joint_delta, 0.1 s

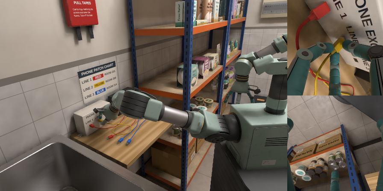R joints 160 3 -130 117 -39 63 134, 313 -10 115, 0 0 -100, 0 100 0, 142, tips 0 -82 147, 71 41 147, -71 41 147. L joints 30 123 -51 104 -123 49 57, 313 757 63, 40 58 -71, 40 59 70, 14, tips 0 23 147, 9 -6 147, -9 -7 148. Torso joints 170. Base. Camera -623 483 600, 92 3 -39, 1 -100 -6

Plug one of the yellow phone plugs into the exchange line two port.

R499498500497500501499500 L490486510471507496484486t500500500i490505496m510507495 B500500500
